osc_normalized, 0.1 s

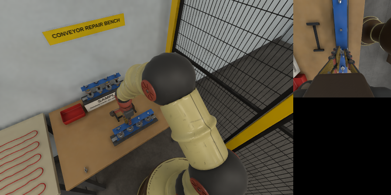R 483 153 148, 0 1 -100, -96 -27 0, 13. Base. Camera 50 171 937, 59 -19 -79, -30 -95 0

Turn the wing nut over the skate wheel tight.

[0.001, -0.002, 0.001, 0.000, 0.001, -0.052, 0.90, 0.000, 0.000, 0.000]
